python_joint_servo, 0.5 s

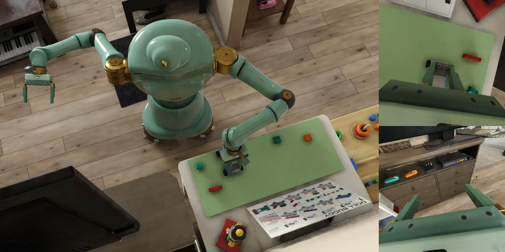R joints -47 17 93 107 -74 74 -86, 182 -641 155, 93 -12 -36, -9 -99 10, 110. L joints 108 51 -85 115 -146 108 42, 586 238 103, 38 9 -92, 22 -98 -1, 31. Torso joints 142. Base. Camera 937 5 1635, -35 3 -94, 11 99 -1
right.servo_j([-0.828, 0.293, 1.618, 1.865, -1.284, 1.284, -1.497])
right.gripper.move(0.110)
left.servo_j([1.889, 0.890, -1.492, 2.015, -2.543, 1.878, 0.735])
left.gripper.move(0.031)
torso.move(0.142)
base.move(0.000, 0.000, 0.000)

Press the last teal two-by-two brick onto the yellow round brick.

right.servo_j([-0.828, 0.293, 1.617, 1.864, -1.284, 1.285, -1.498])
left.servo_j([1.920, 0.900, -1.483, 2.019, -2.523, 1.904, 0.710])
left.gripper.move(0.043)
